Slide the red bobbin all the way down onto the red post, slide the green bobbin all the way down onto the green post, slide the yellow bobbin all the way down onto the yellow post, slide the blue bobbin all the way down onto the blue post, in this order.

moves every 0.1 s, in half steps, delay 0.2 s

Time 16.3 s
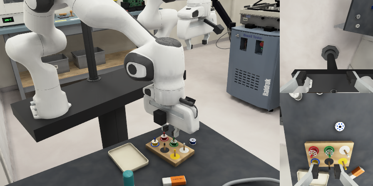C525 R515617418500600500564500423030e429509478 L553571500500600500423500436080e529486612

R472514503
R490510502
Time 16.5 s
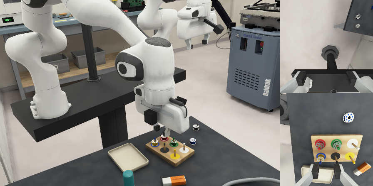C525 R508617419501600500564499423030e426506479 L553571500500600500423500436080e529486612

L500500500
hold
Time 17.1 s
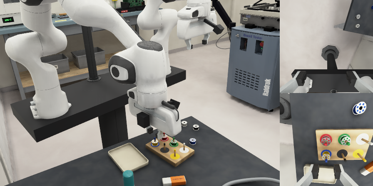C525 R504619419500600500564500423030e424505479 L553571500500600500423500436080e529486612

R500530502
R500526500
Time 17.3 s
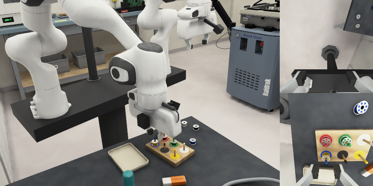C525 R504621419500600500564500423030e425505479 L553571500500600500423500436080e529486612

R500520500
R500512500
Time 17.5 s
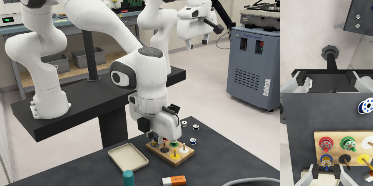C525 R504625419500600500564500423030e426508477 L553571500500600500423500436080e529486612

hold
R500502500
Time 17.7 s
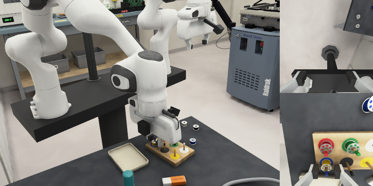C525 R504626419500600500564500423030e426508477 L553571499500600500423500436080e529486612

R500502500500500500480
hold
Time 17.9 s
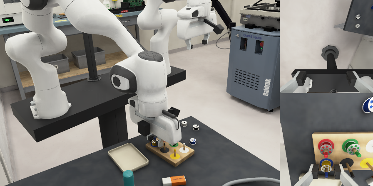C525 R504626419500600500564500423030e426508477 L553571500500600500423500436080e529486612

hold
hold
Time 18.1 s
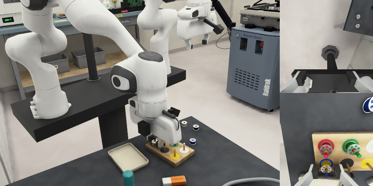C525 R504627419500600500564500423030e427508477 L553571500500600500423500436080e529486612

hold
hold
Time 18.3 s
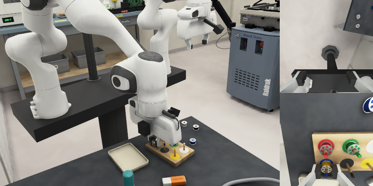C525 R504627419500600500564500423020e427508477 L553571500500600500423500436080e529486612

R500492500
R500480500
R500470500
R500466500
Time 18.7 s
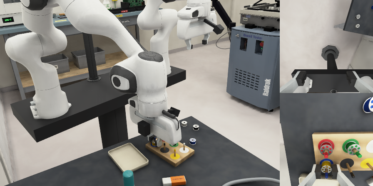C525 R504626419500600500564500423020e426508477 L553571499500600500423500436080e529486612

R500470500
R501478498
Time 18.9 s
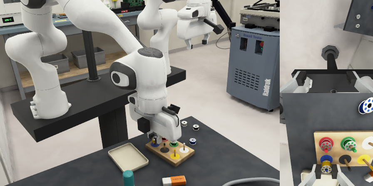C525 R504623419500600500564500423020e425507478 L553571500500600500423500436080e529486612

R511482487
R521484474
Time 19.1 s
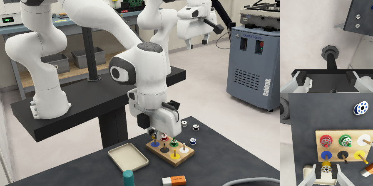C525 R504619419500600500564500423020e424505479 L553571500500600500423500436080e529486612

R537490458
R548498445
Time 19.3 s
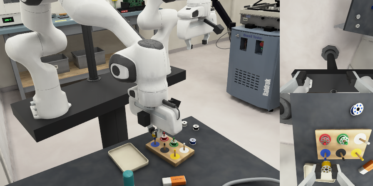C525 R505617418500600500564500423020e424505479 L553571500500600500423500436080e529486612

R548506445
R540510453
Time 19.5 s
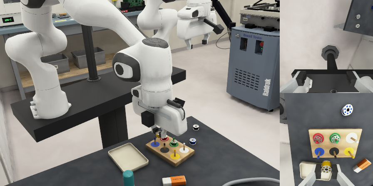C525 R509616414500600500564500423020e426508477 L553571500500600500423500436080e529486612

R527512469
R515514484
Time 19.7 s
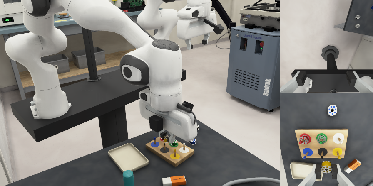C525 R514617407500600501564501423020e430514474 L553571499500600500423500436080e529486612

R504508493
R501502498
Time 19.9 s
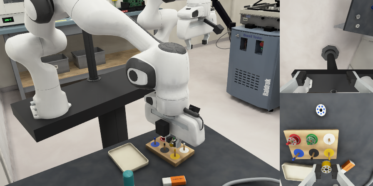C525 R518618404500600501564501423020e432518471 L553571499500600500423500436080e529486612

R500500500
hold
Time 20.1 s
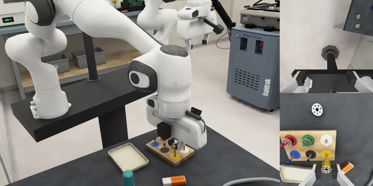C525 R518619403500600500564500423020e433520471 L553571500500600500423500436080e529486612

hold
R500502500
R502506501
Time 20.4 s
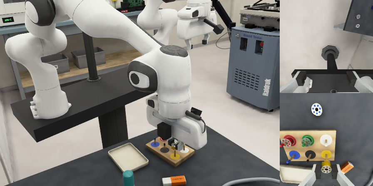C525 R518619403500600500564500423020e433520471 L553571500500600500423500436080e529486612

R502510501
R500512500
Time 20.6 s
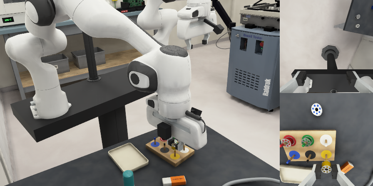C525 R519619403500600500564500423020e433520471 L553571500500600500423500436080e529486612

R498518499
R498530500
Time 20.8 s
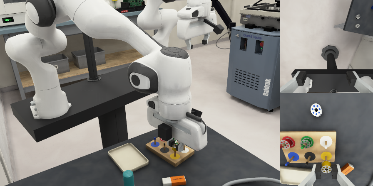C525 R519620403500600500564500423020e433520471 L553571500500600500423500436080e529486612

R496538501
R494536499
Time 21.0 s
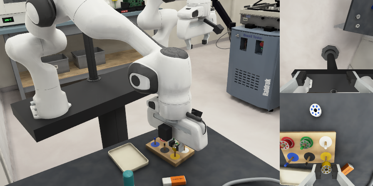C525 R519621403501600499564499423020e433521471 L553571500500600500423500436080e529486612

R498528499
R500514500500500500510
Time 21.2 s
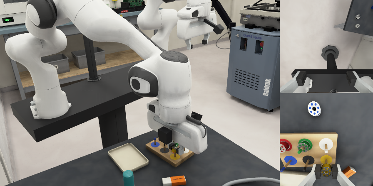C525 R519625403500600500564500423019e434522470 L553571500500600500423500436080e529486612

hold
R500498500
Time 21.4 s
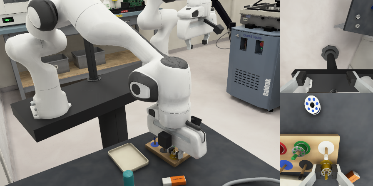C525 R519627403500600500564500423019e434523469 L553571499500600500423500436080e529486612

hold
hold
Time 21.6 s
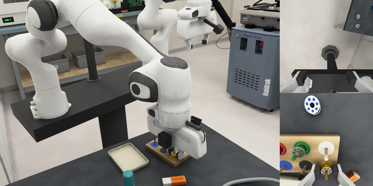C525 R519627403500600500564500423029e434523469 L553571500500600500423500436080e529486612

hold
R500486500
R500472500
